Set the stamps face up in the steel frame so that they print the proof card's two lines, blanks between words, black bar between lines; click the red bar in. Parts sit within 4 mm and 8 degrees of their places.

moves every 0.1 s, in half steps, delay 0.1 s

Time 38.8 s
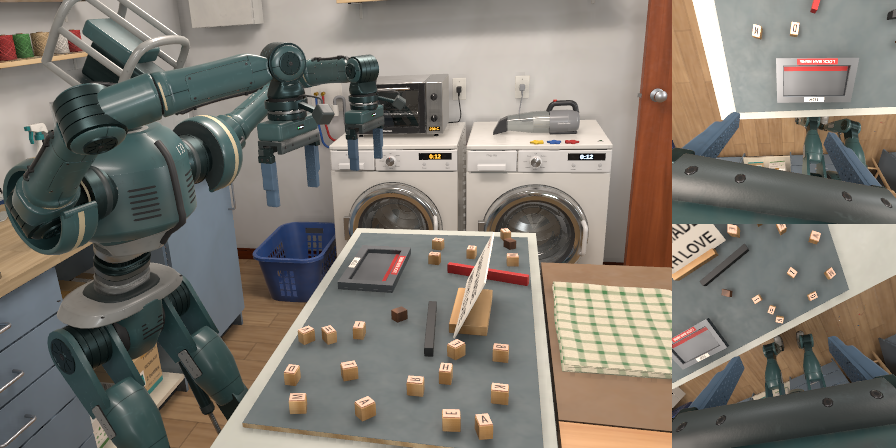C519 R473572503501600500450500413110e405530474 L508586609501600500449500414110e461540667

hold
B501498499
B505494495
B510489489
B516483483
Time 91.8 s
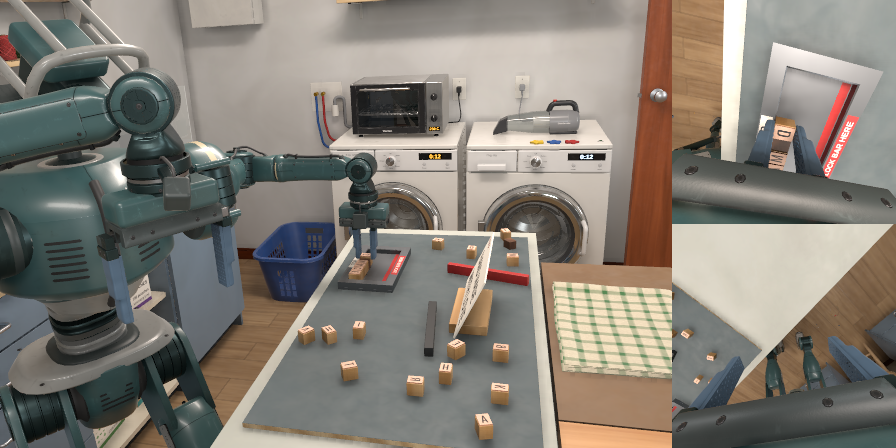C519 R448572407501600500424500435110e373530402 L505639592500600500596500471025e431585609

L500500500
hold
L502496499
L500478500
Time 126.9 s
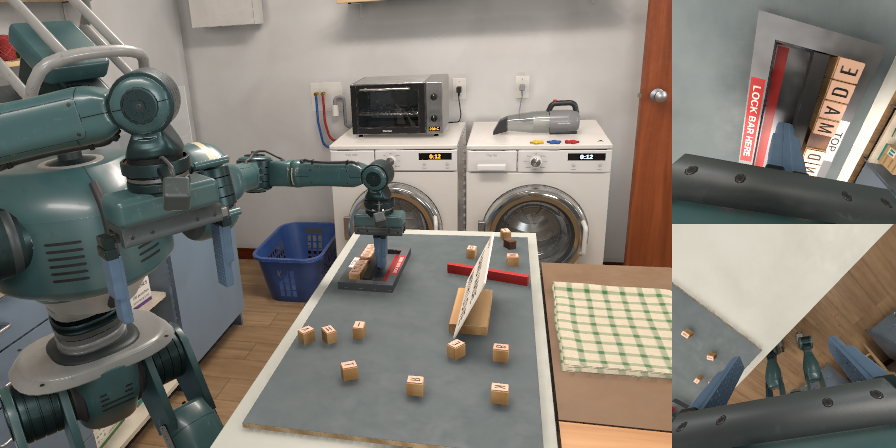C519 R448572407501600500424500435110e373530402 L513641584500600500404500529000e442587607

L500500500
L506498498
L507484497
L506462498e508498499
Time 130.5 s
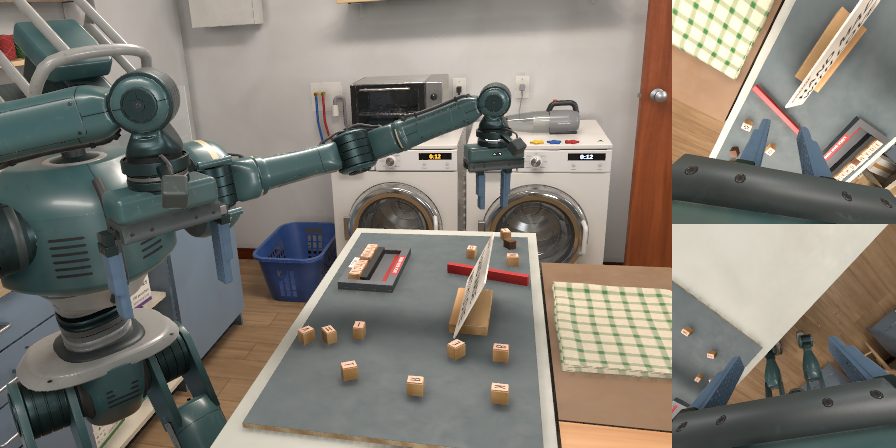C519 R446572411501600500423500436110e371530408 L570599554500600500400500495036e501570570

B469529481
L501500502 B466533478
B463536477
B460538475
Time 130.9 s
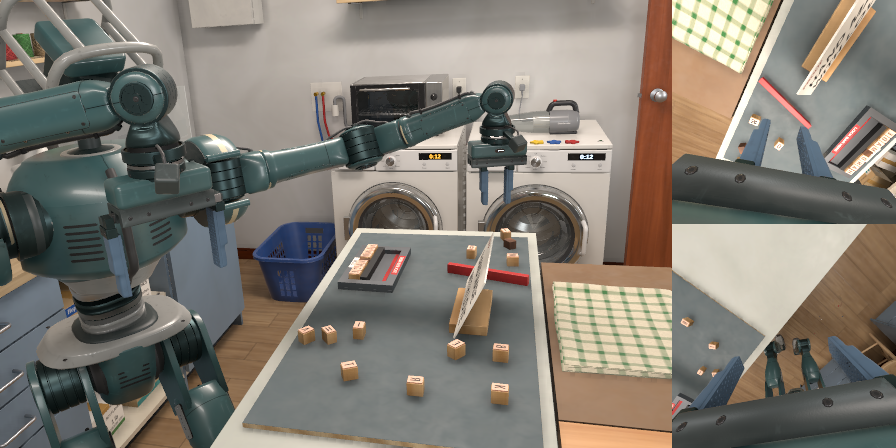C519 R442572424501600500419500441110e367530425 L573599561500600500400500500036e505570581

B459539475
B459540474
B460539474
B461537475
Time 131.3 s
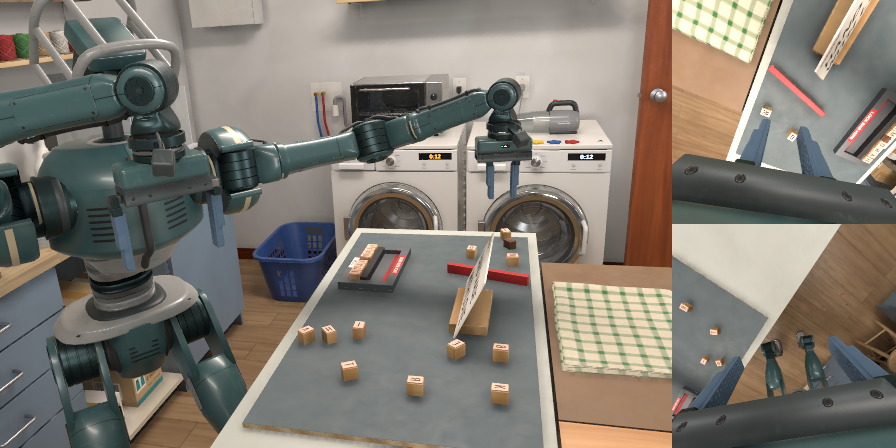C519 R438572443501600500415500447110e363530449 L579599570500600500400500508036e512570594

B463535477
B466533479
B469530480
B473526483
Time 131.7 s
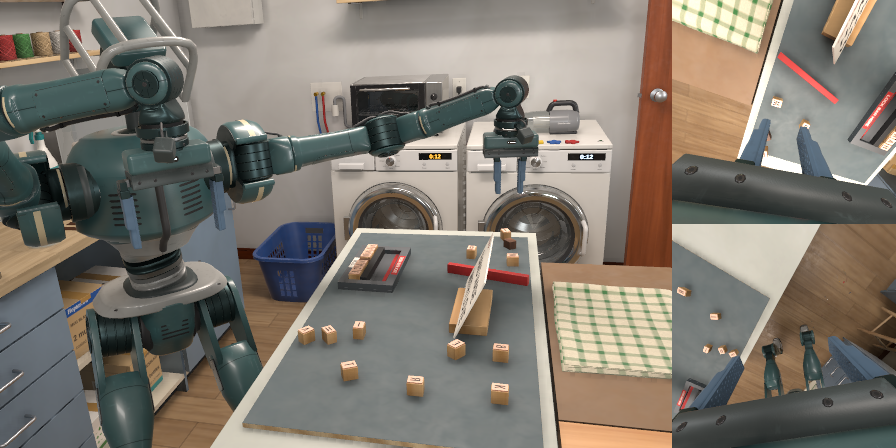C519 R435572461501600500412500453110e361530472 L585599578500600500401500515036e520570606

B478520486
B483515490
B489510493
B495505497
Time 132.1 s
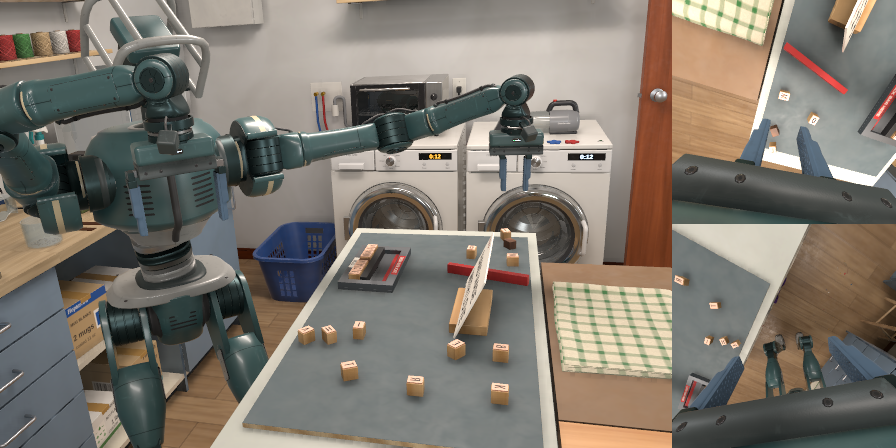C519 R434572472501600500410500457110e361530486 L589599582500600500402500519036e525570614

hold
hold
hold
hold
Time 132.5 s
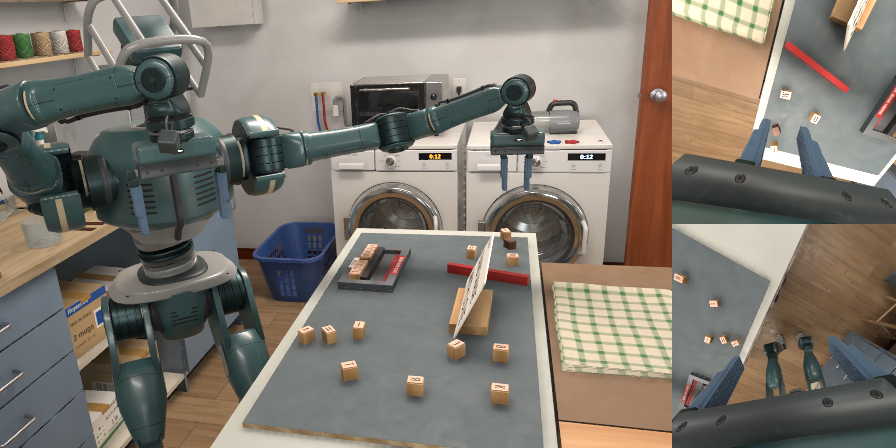C519 R434572473501600500410500457110e361530488 L589599583500600500402500519036e526570615

L500512500
L500528500
L500554500
L499576498
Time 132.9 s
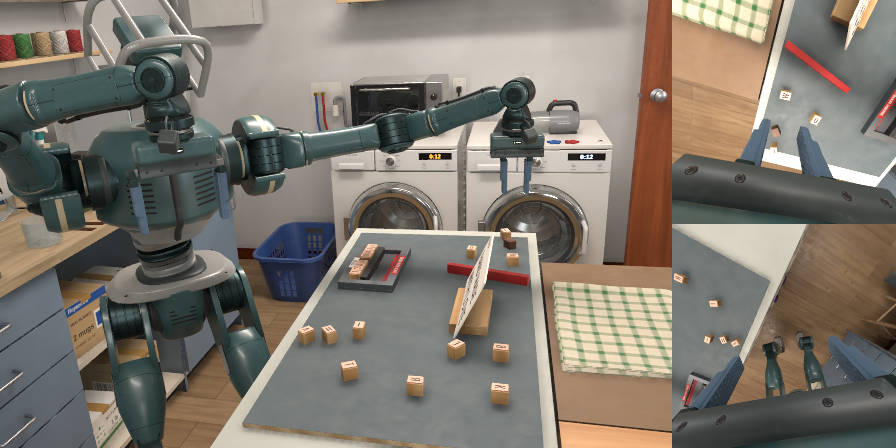C519 R434572473501600500410500457110e361530488 L589602583500600500402500519036e525571616

L499598498
L501606497
L502596499
L500572500
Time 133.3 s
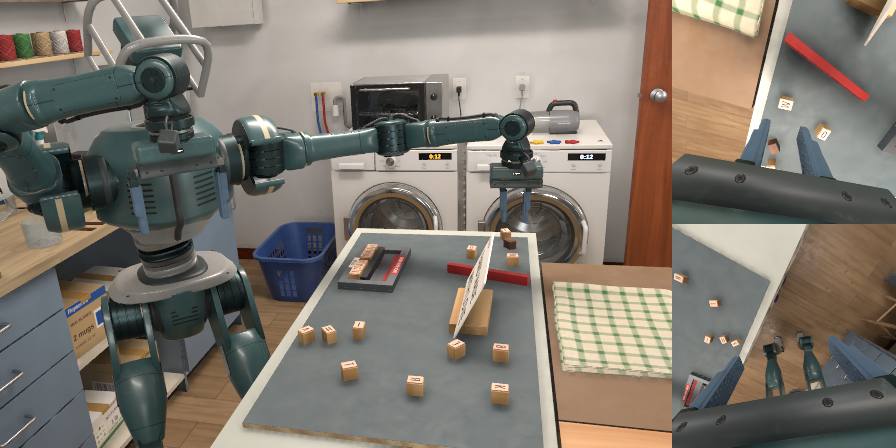C519 R434572473501600500410500457110e361530488 L589621582500600501402500519036e524574620

L500544500
L500520500
L500508500
hold
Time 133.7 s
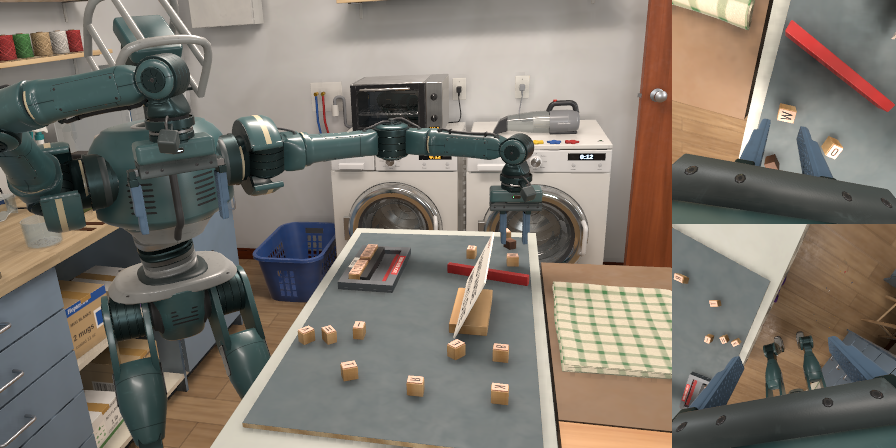C519 R434572473501600500410500457110e361530488 L589632582500600500402500519036e524576620

L500500500500498500500
hold
hold
hold
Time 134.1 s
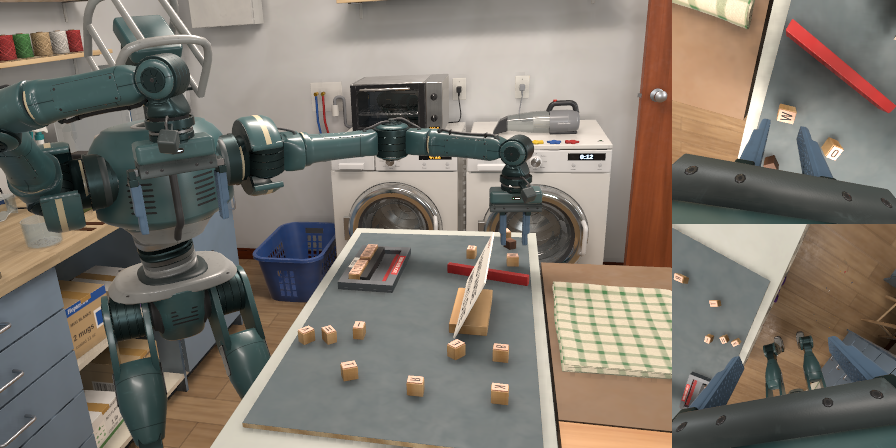C519 R434572473500600500410500457110e361530488 L589632582500600500402500519036e524576620

hold
L499498498
L500498496
hold
L500500500
hold
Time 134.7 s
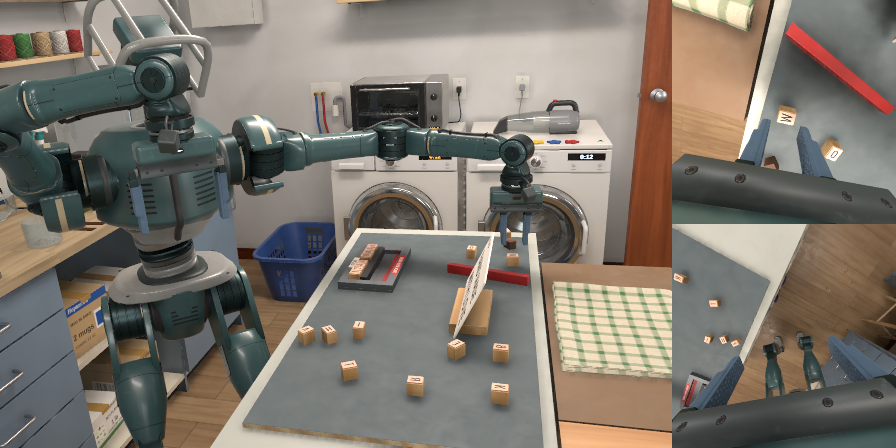C519 R434572473500600500410500457110e361530488 L589632581500600500402500519036e524576620

hold
L497518499500502500500
L494536496
L495540498
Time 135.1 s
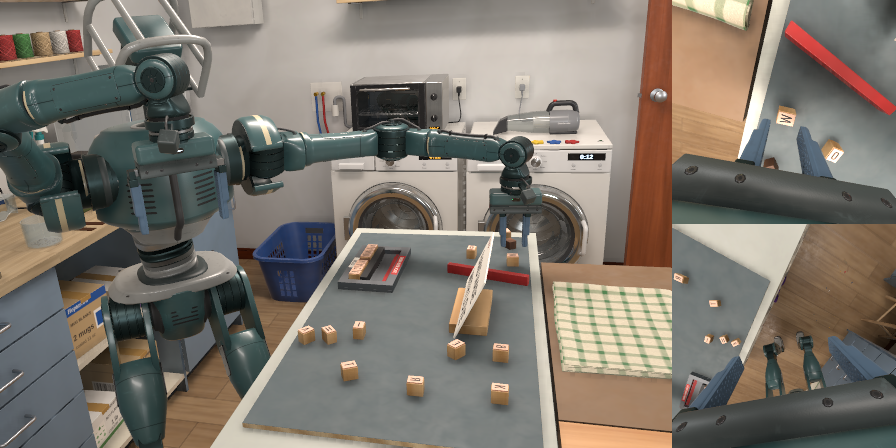C519 R434572473501600500410500457110e361530488 L589634581500600500402500519036e524576620

L497532499
L500520500
L500512500500502500483
hold
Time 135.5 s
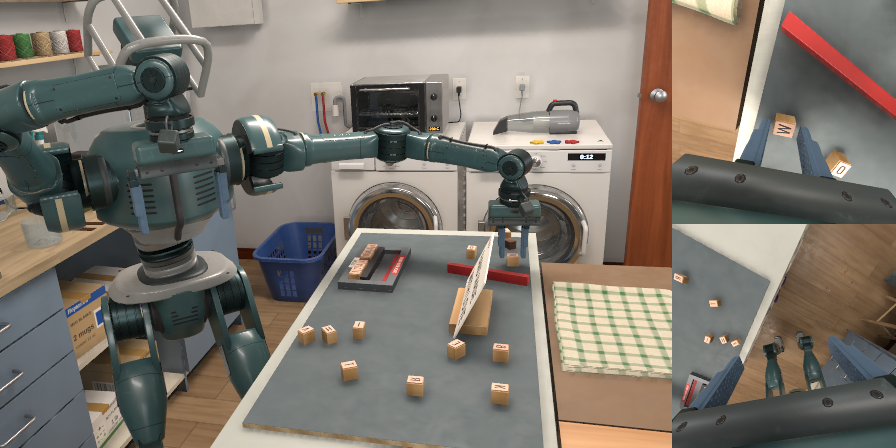C519 R434572473500600500410500457110e361530488 L588640581500600500402500520036e524577620

L500500500500500500500
hold
L500496500
L500476500
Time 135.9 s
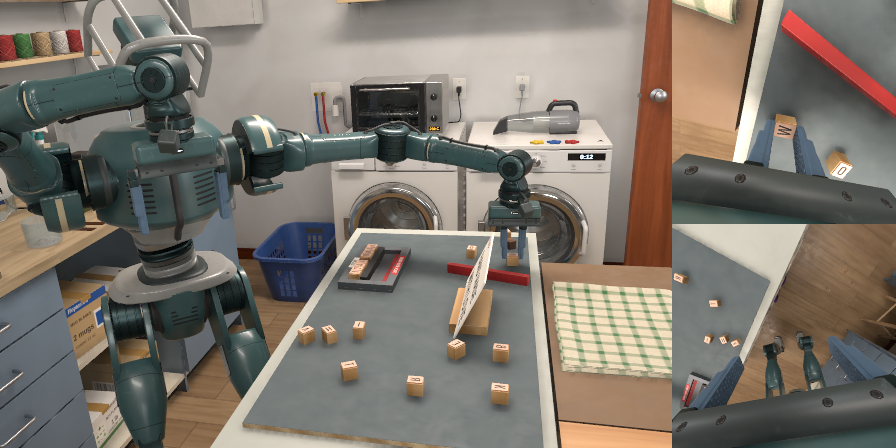C519 R434572473500600500410500457110e361530488 L588640581500600500402500520025e524577620

L500454500500498500493
L492450501500490500504
L484458504500480500500
L469470509500460500500
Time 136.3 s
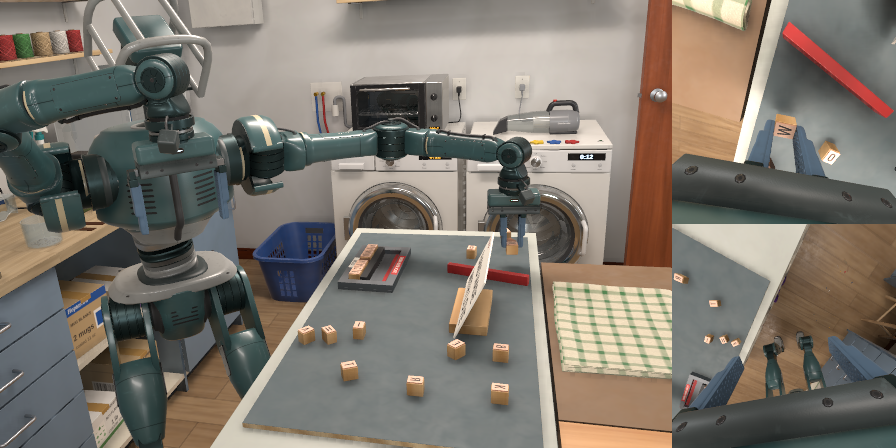C519 R434572473500600500410500457110e361530488 L587632581500600500401500515025e524576621

L456480512500440500500
L438486517501420502500
L429490520499408503500
L423492523498402501500e465490567
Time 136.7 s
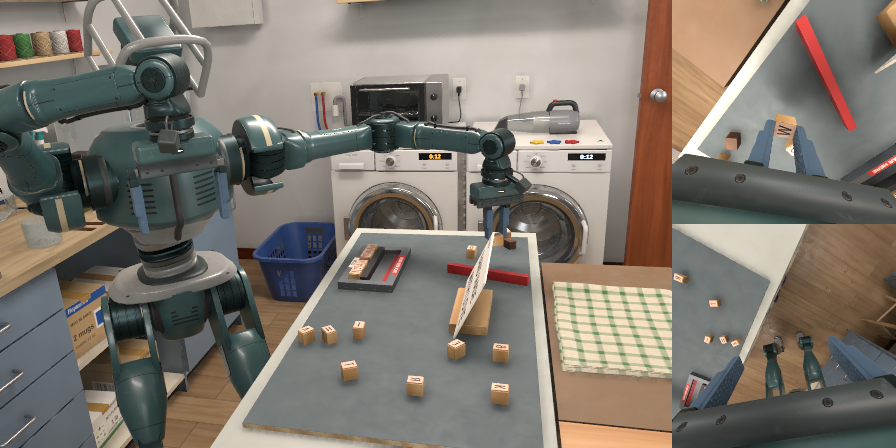C519 R434572473500600500410500457110e361530488 L577628584500600501405501469025e520573631

L421494523500400500500e464496563
L422496521501400502500
L422496521499398503500
L423500523499398503500
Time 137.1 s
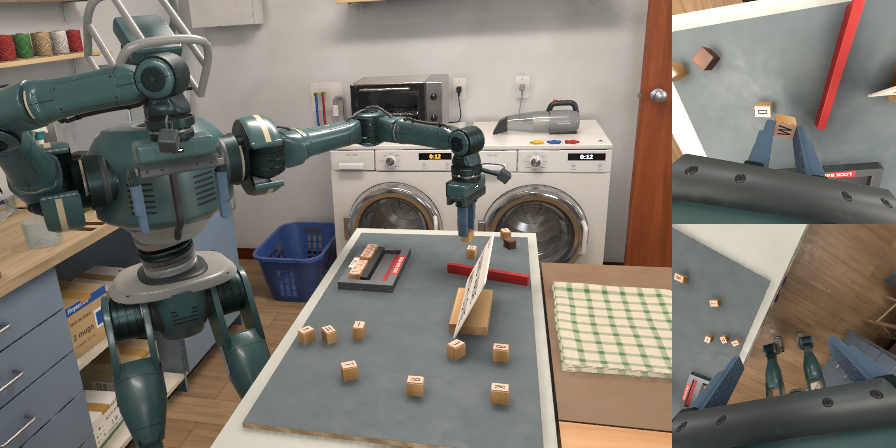C519 R434572473500600500410500457110e361530488 L562626589501600501448501414025e512571644

L423502523500398500500
L423504523500398500500e455494545
L423506523501398502500e454498543
L423506523501398502500e452496542
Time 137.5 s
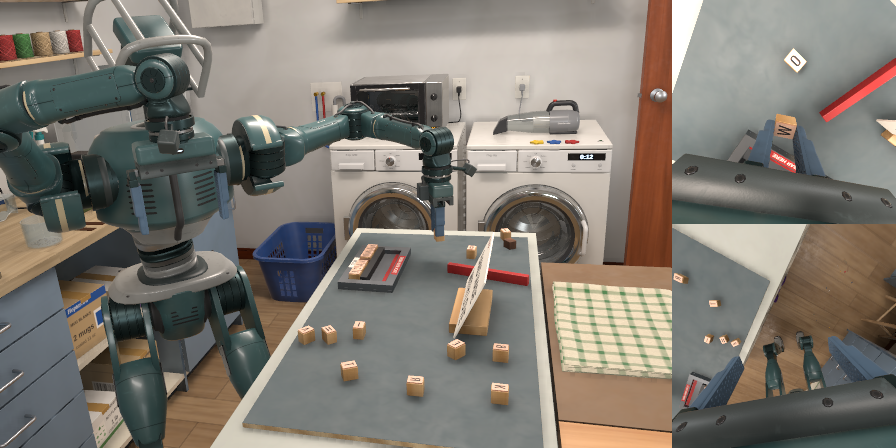C519 R434572473500600500410500457110e361530488 L545627594501600500519500402025e503569655

L425508522500400500500e450490538
L427510521500402500500e451488534
L431510520501408502500e454492530
L444510515501424502500e464496522
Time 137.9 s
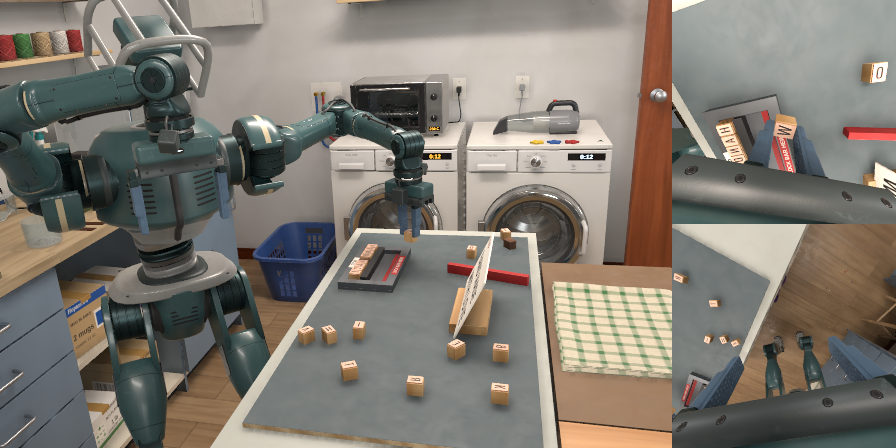C519 R434572473500600500410500457110e361530488 L530629599501600500578500437025e493567663

L459508511500442500500
L475504507500464500500
L487500505500482500500
L496500501
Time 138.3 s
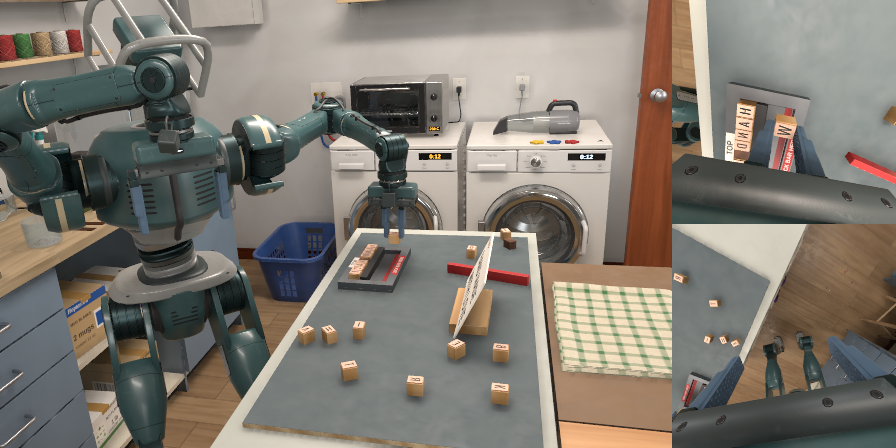C519 R434572473500600500410500457110e361530488 L522630601500600500595500469025e486566666

hold
hold
L500500500
L500502500
L499508496
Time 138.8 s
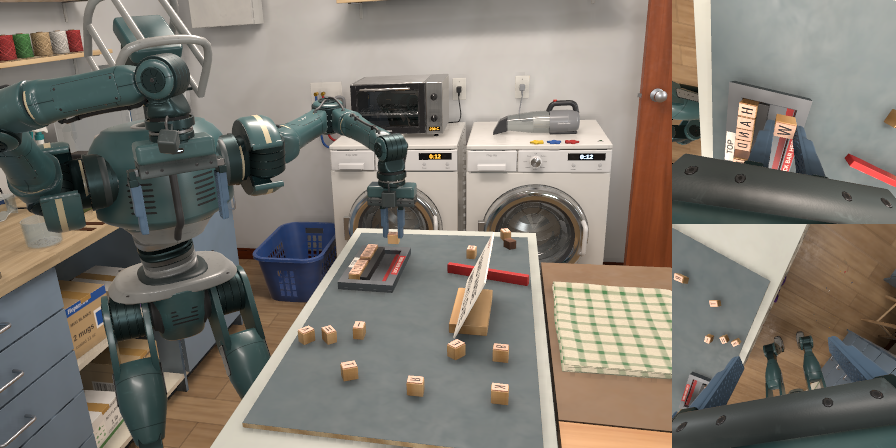C519 R434572473500600500410500457110e361530488 L522630601500600500595500470025e486566667

L500516494498500501500
L501526497
L503530503
L502530506
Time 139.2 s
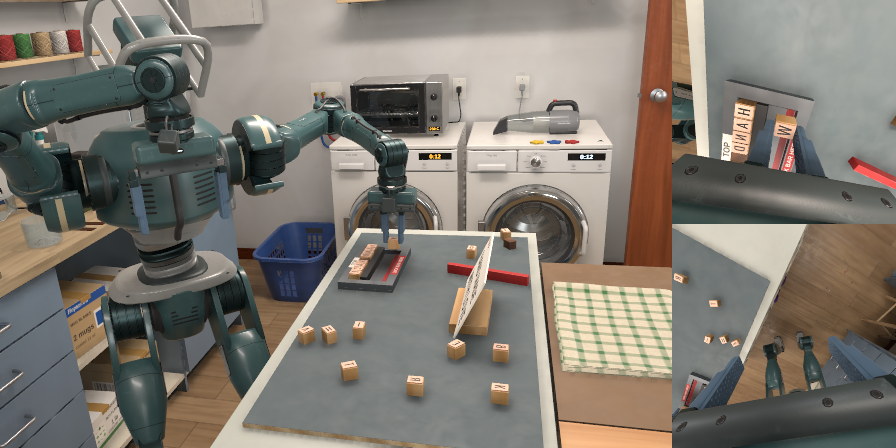C519 R434572473500600500410500457110e361530488 L522634600500600499595500470025e487566666

L500524504
L501516504
L503508503
L503504501
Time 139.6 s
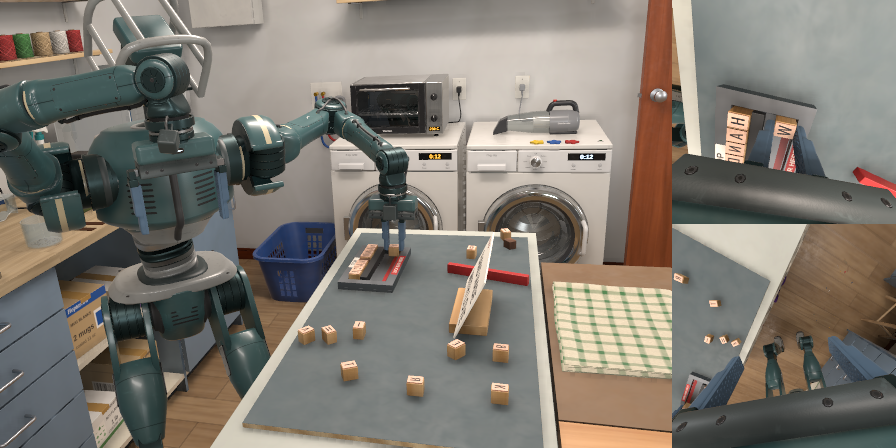C519 R434572473501600500410500457110e361530488 L523639601500600499595500470025e487566666

L501502502500500500510
L501502502500500500506
hold
hold
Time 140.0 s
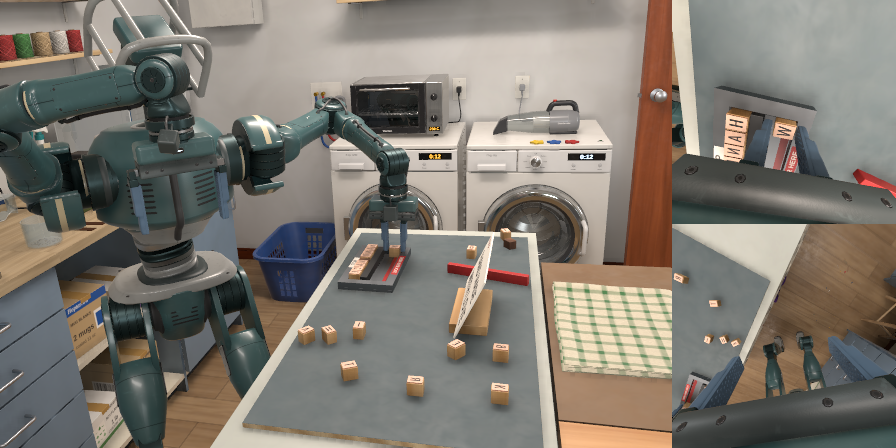C519 R434572473500600500410500457110e361530488 L523639602500600499595500470031e487566666

L500496500
L500478500e496506501
L499460498e491504505
L496466489500506500500
L493480475500512500505
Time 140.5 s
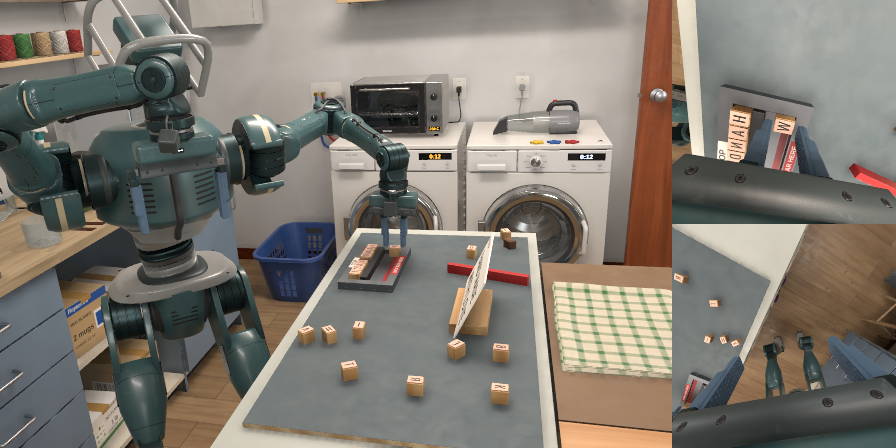C519 R434572473500600500410500457110e361530488 L523635601500600499595500470031e486566667

L487486449501524502500
L481486428501534502500
L473486405500546500500
L467488391500552500500
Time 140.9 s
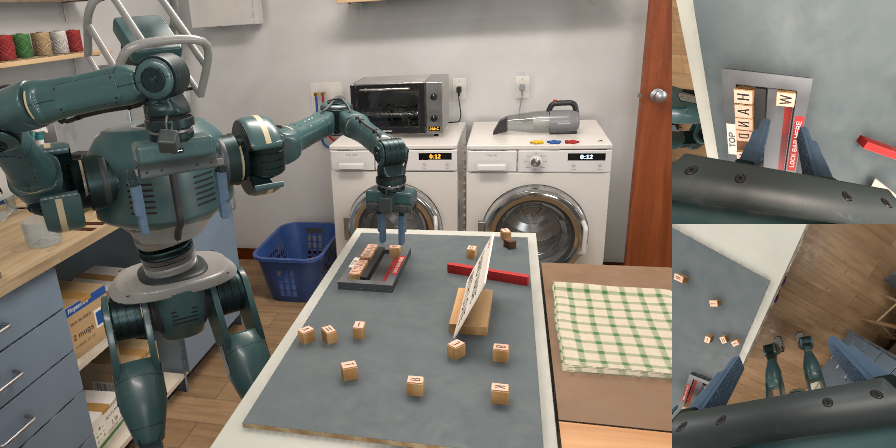C519 R434572473500600500410500457110e361530488 L520631592499600500590500455036e494567662

L466490380500556500500
L467492380500556500500
L467494380500558500500
L466498380498558501500
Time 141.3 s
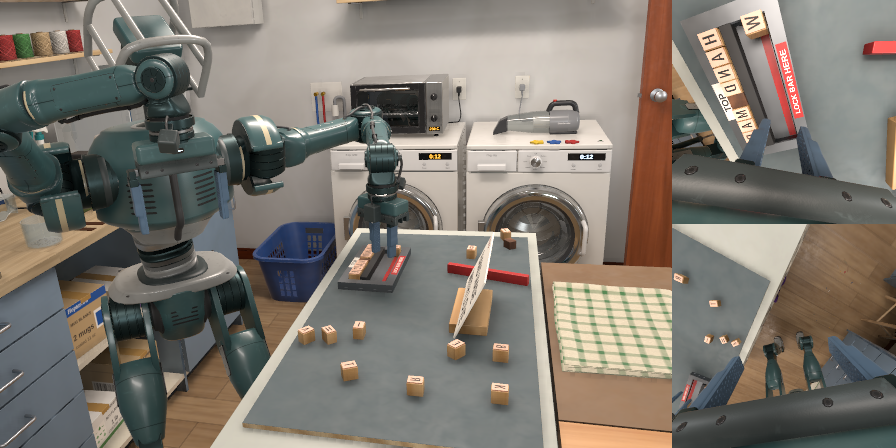C519 R434572473500600500410500457110e361530488 L513629568500600500566500425036e513570644

L466502380498556501500
L468504382498556501500
L467508380498556501500e530518365
L466510382498556501500
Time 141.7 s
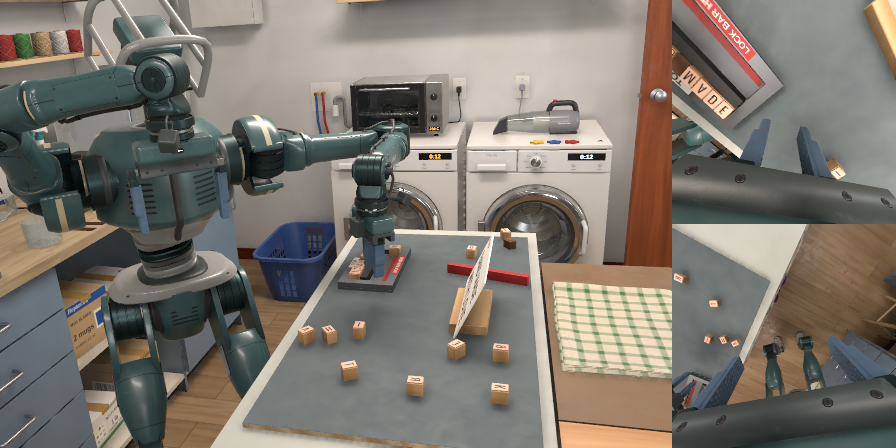C519 R434572473500600500410500457110e361530488 L506629543500600500530500405036e525577616

L467510384499554498500
L470512392499552498500
L475512411498542501500
L482510434498532501500
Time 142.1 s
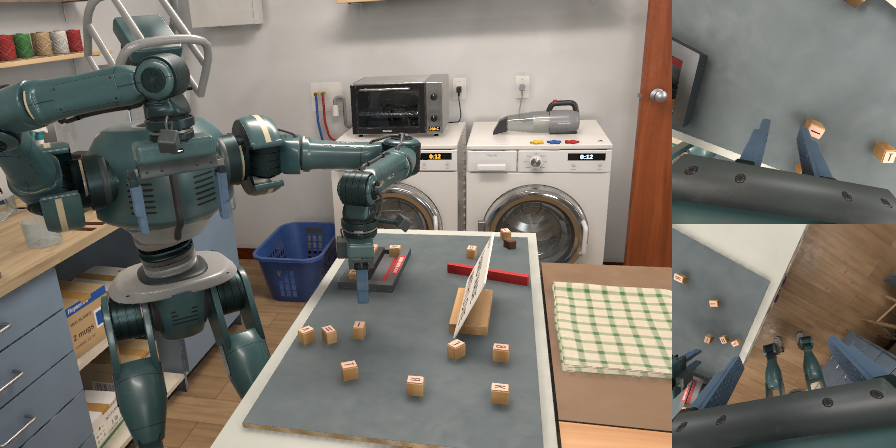C519 R434572473500600500410500457110e361530488 L499630519500600501491501400036e527580589

L490506461498520501500
L495504481
L500502494500502500500
L499500498
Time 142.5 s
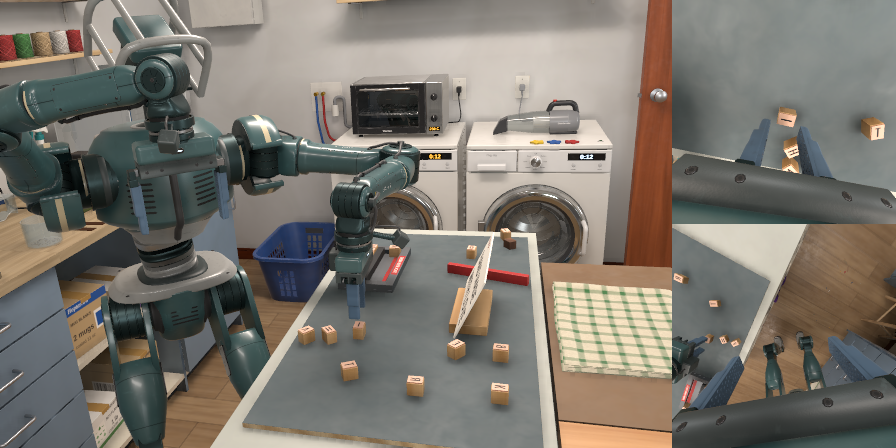C519 R434572473500600500410500457110e361530488 L496632510500600500475500403036e525581580

hold
hold
L504516499
L506530498497498499500
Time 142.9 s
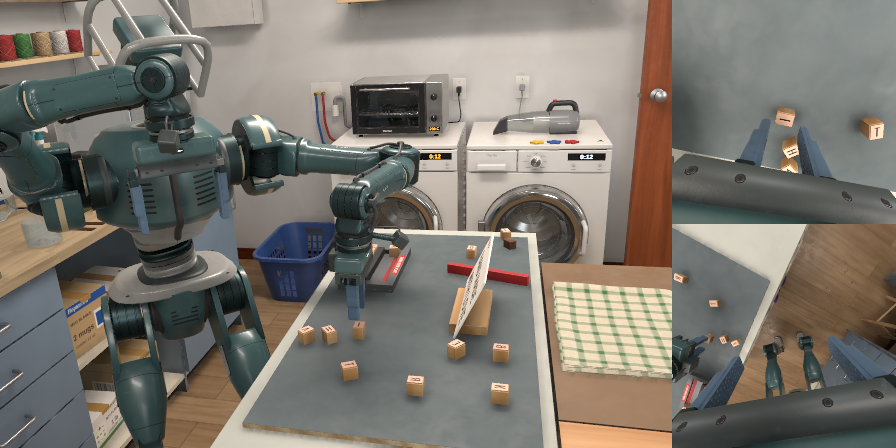C519 R434572473500600500410500457110e361530488 L496632509500600501475501403036e525581579

L506536498
L502532499500498500500
L500522500
L500512500500500500483e501498502
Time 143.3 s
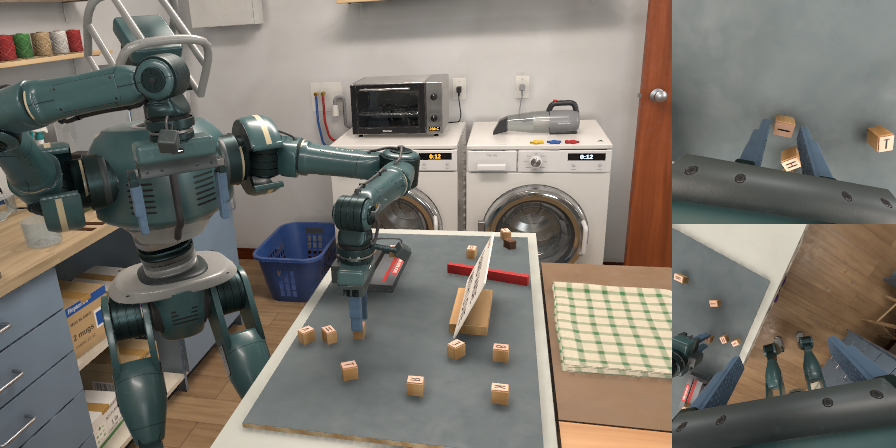C519 R434572473500600500410500457110e361530488 L497638509500600500476500403036e524584579

Le501496502
hold
hold
L500496500
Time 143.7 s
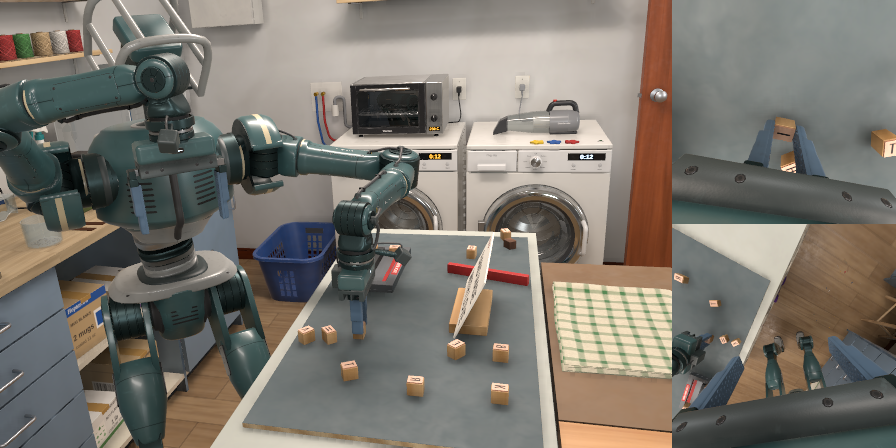C519 R434572473501600500410500457110e361530488 L497640509500600500476500403025e524584579

L500474500500500500493
L500452500500500500504
L502448510500506500500
L505458526500514500500
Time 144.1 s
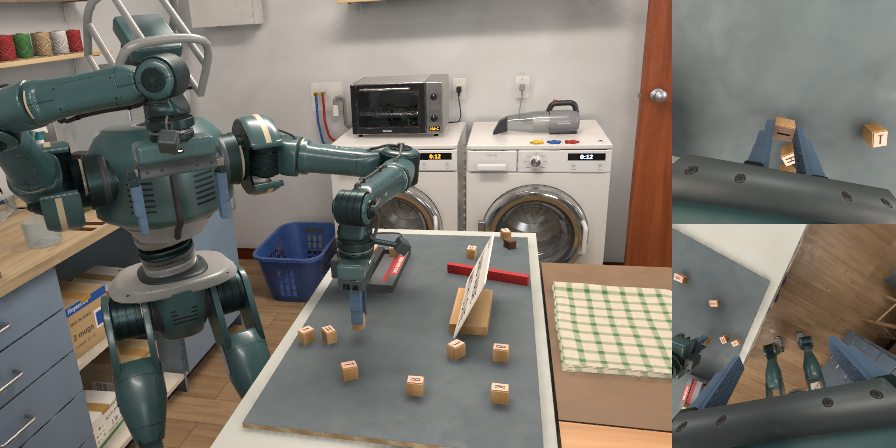C519 R434572473500600500410500457110e361530488 L497633509500600500476500403025e525582580

L513470551500528500500
L520478576501542502500
L527484601501556502500
L531486617501564502500
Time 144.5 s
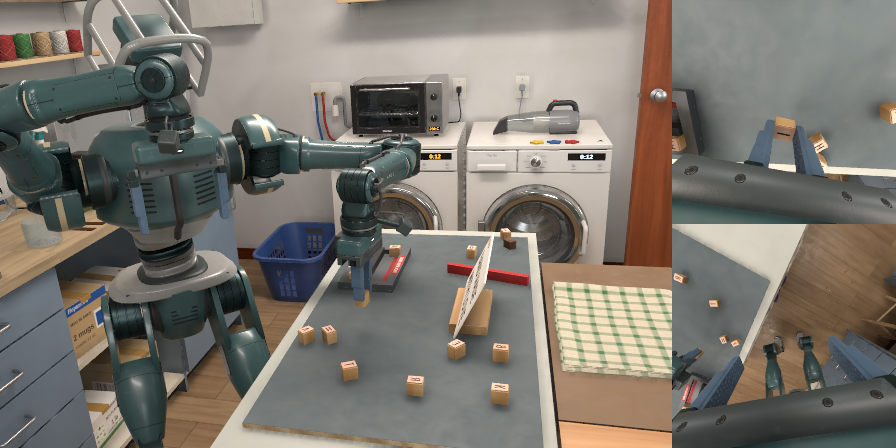C519 R434572473501600500410500457110e361530488 L500627521500600500453500412025e527579589

L532492625500568500500
L532494625500570500500
L533498627501572502500
L533502627501570502500e448478639
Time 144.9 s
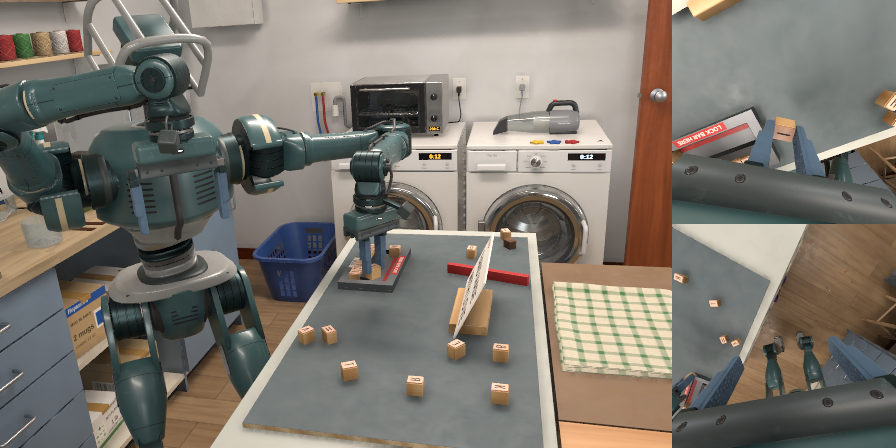C519 R434572473501600500410500457110e361530488 L507626547500600499417500444025e525575617

L535508626498570501500e430482638
L534512624498570501500
L533514620500570500500
L530514613500564500500
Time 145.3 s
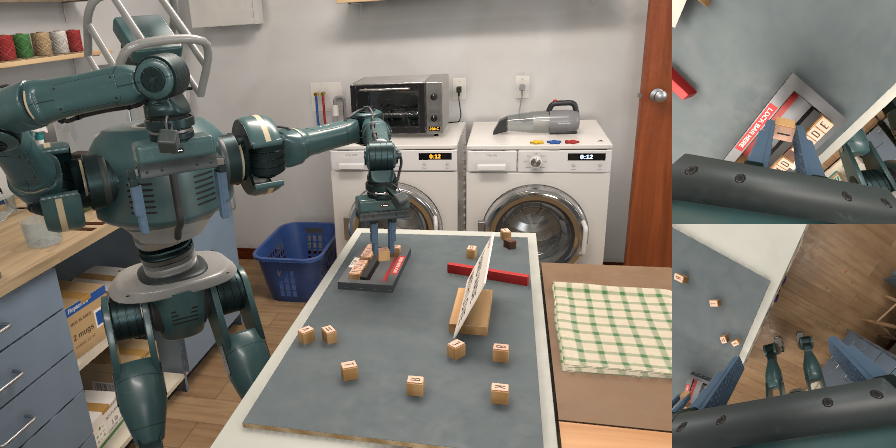C519 R434572473501600500410500457110e361530488 L515628573500600499400499492025e511571646

L525512593500554500500
L519510572499542498500
L512506543501526497500e466500523
L508504521502512499500
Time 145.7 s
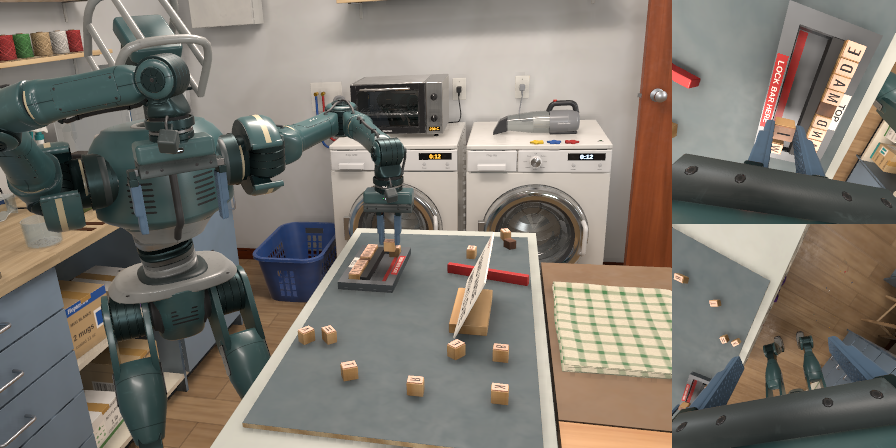C519 R434572473501600500410500457110e361530488 L519630591500600499404500527025e495567661

L505502507
L501500504500502500500
hold
hold
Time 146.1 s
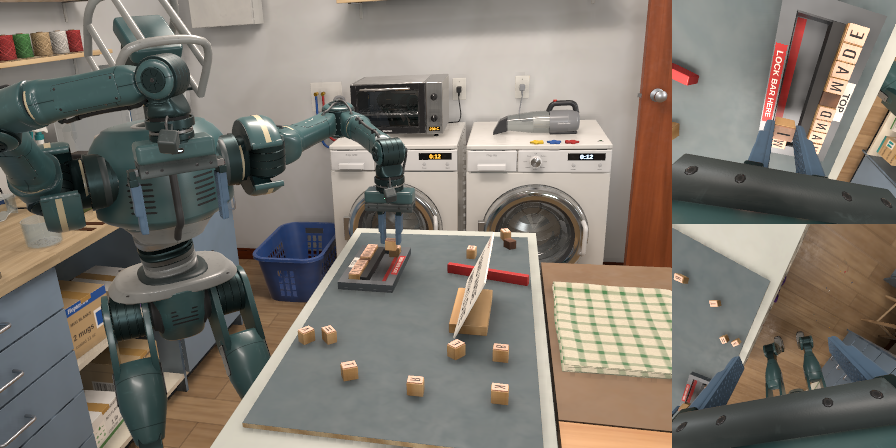C519 R434572473500600500410500457110e361530488 L520631593500600500405500530025e493568663

L504506509
L508514521502500499500
L505522519
L502528512
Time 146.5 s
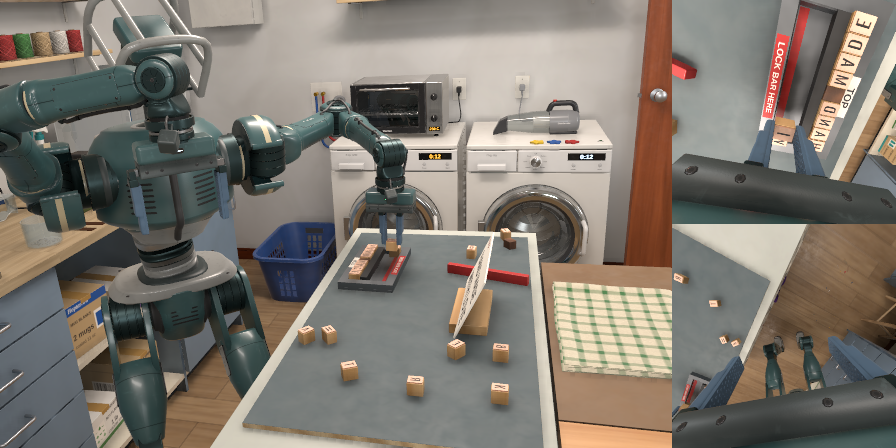C519 R434572473501600500410500457110e361530488 L521633596500600501405500530025e491567664

L502530506
L501526504
L501516502
L503508503
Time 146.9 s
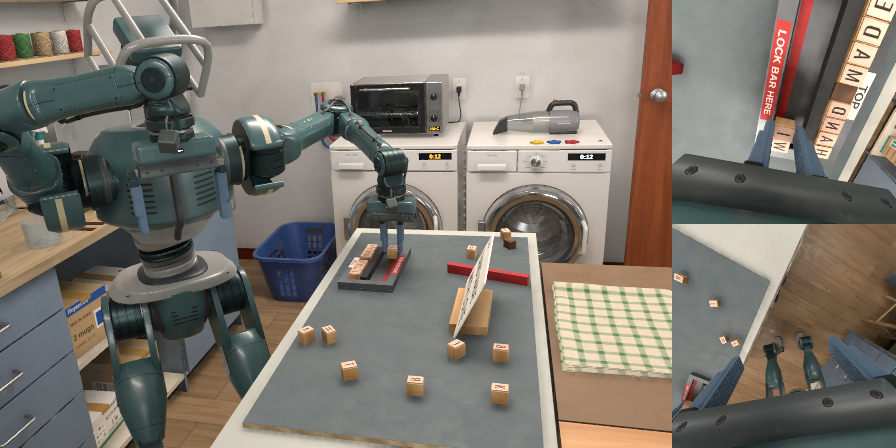C519 R434572473500600500410500457110e361530488 L521638597500600501405500530025e491567664

L503504503
L501502502500500500510
L501500502500500500506
L500496500
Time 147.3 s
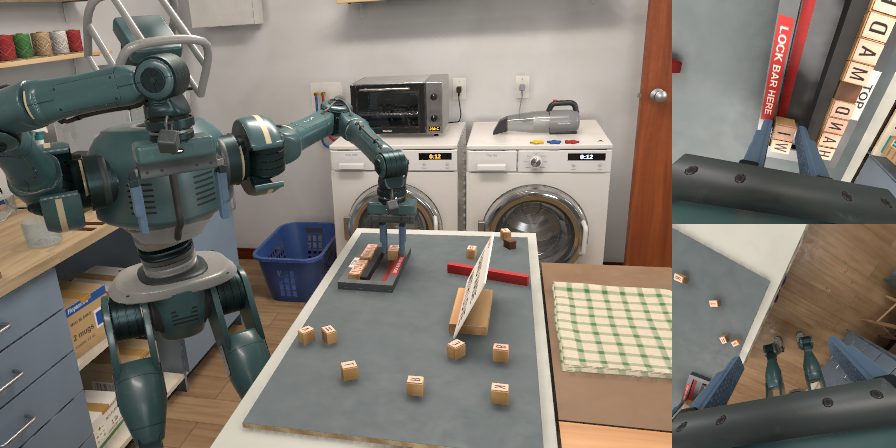C519 R434572473500600500410500457110e361530488 L522639597500600501405500530035e491567664

L500478500
L499462498e493506505
L498466488
L494480472500498500505
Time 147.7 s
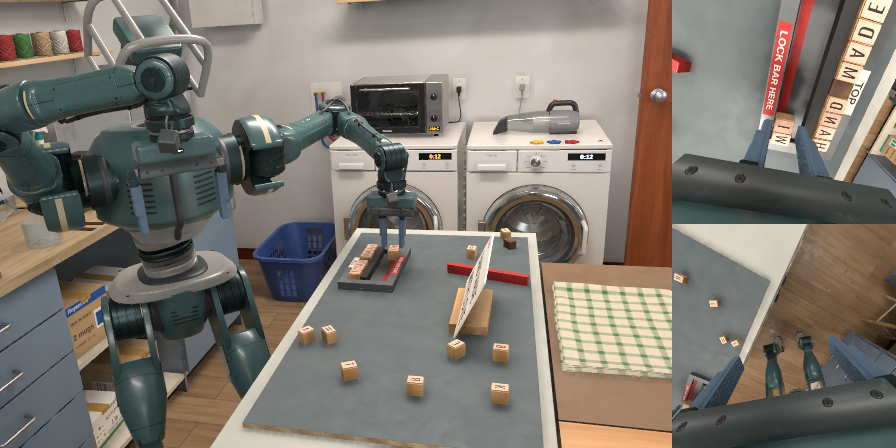C519 R434572473500600500410500457110e361530488 L522635597500600501405500530031e490567664

L487488449500494500500
L483488425500490500500
L475488400501488502500
L471488385501486502500
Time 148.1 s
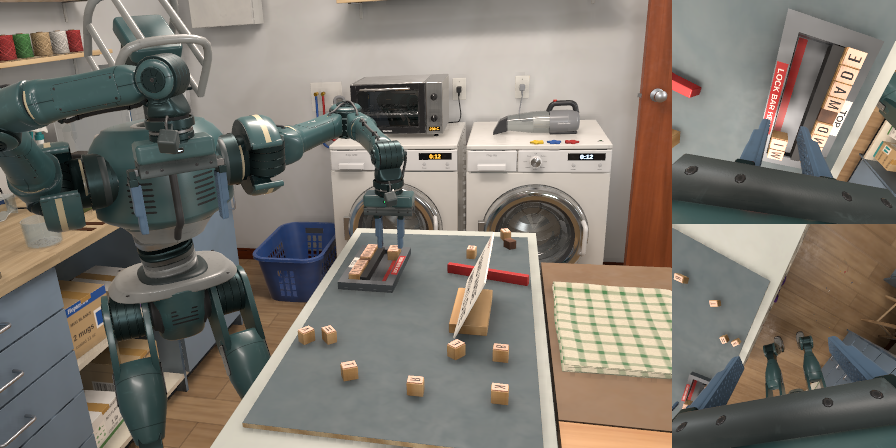C519 R434572473500600500410500457110e361530488 L519631585500600500403500525036e498568659

L471490378500486500500
L470492375500484500500
L470494375500484500500
L470496375500486500500
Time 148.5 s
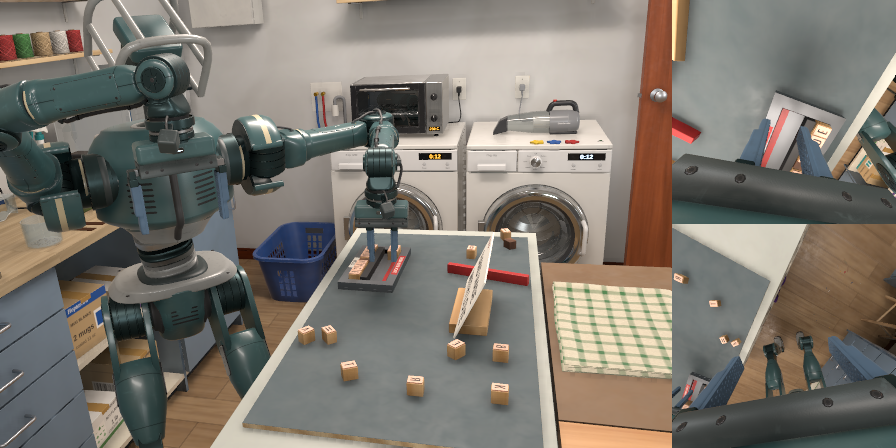C519 R434572473500600500410500457110e361530488 L512629559500600501401500515036e517572638

L471496376500486500500
L471498376500484500500e531518367
L470500375497484499500e516508361
L470502375499486498500e504506364
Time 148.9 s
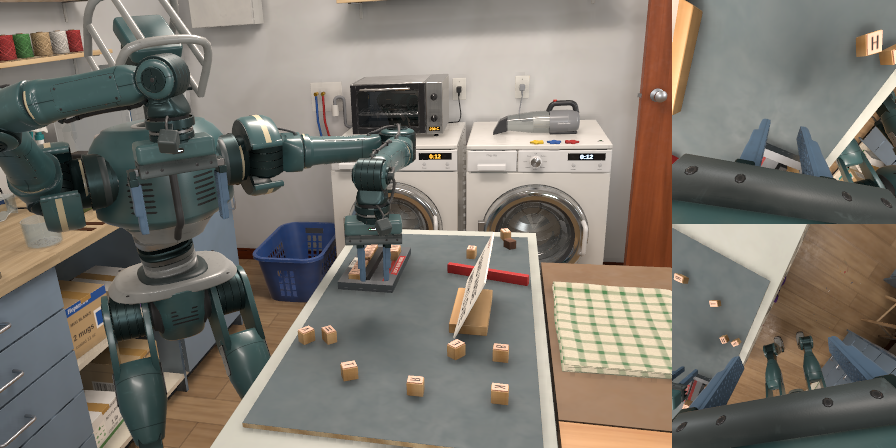C519 R434572473500600500410500457110e361530488 L506628533499600501400499503036e527577609

L471504376499486498500
L470506375497486499500
L471508376497486499500
L471510376498486501500
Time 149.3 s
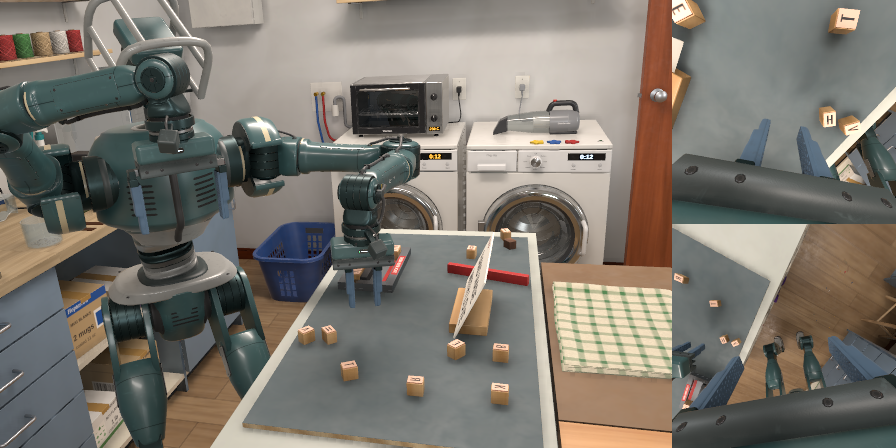C519 R434572473501600500410500457110e361531488 L499629508500600501400500493036e525579581

L471510378498486501500
L475510388497486499500
L480510407497488499500
L485508431497492499500
